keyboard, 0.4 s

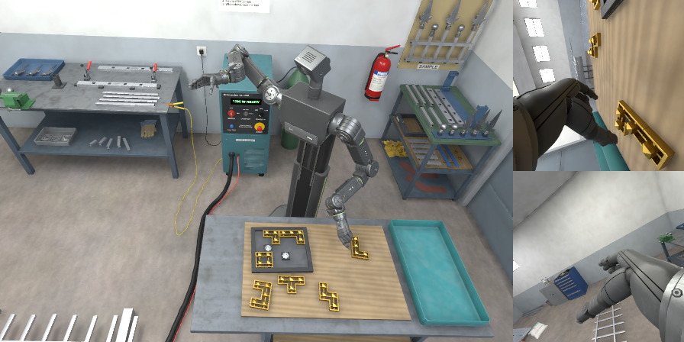R -216 774 1256, -38 24 -90, -92 -13 36, 81, tips 13 -10 103, 18 89 104, 3 90 105, -11 90 102, -24 88 86. L 505 1357 871, 69 67 -26, 35 1 94, 48, tips 12 2 104, 12 -81 105, 5 -37 62, -8 -34 55, -18 -32 50. Base. Camera 1446, 3 71 70, 100 -4 0

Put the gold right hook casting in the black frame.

L> d26 f18 s8 q7 x1
